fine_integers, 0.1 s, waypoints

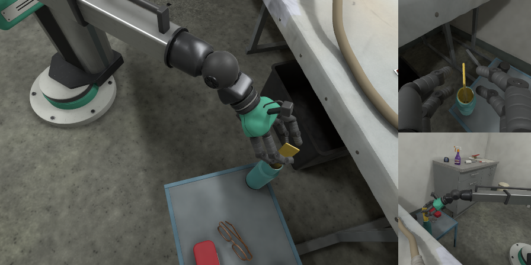R 82 1112 714, 3 82 -57, 100 -3 0, 36, tips 18 -26 147, 18 26 146, -18 26 147, -18 -26 146. Camera 368 1009 1200, -40 -17 -90, -50 86 6
8225,111232,71370,-16728,-16123,-8725,3557,1846,-2582,14658,1842,2575,14637,-1842,2615,14668,-1842,-2595,14643

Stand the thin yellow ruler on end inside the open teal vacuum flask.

8223,110358,70544,-16652,-16049,-8801,3502,1846,-2589,14578,1842,2548,14629,-1842,2632,14661,-1842,-2608,14637
